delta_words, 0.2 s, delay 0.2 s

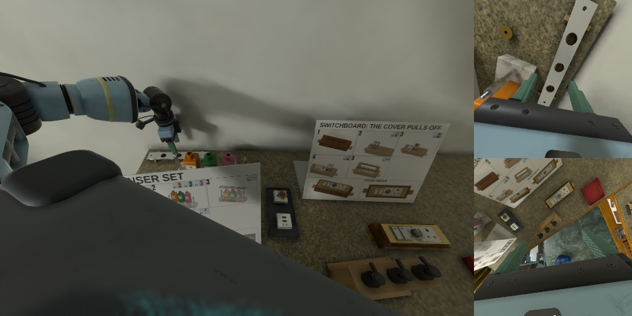R 479 86 104, 0 100 0, 91 0 -42, 110. L -261 487 477, 0 100 -1, -14 1 99, 62. Base. Head 25 50. Camera 584, 0 77 64, 100 0 0

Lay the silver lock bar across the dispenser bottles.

R right 0 L left 11 down 25 away 12 tipaway 1 cw 7
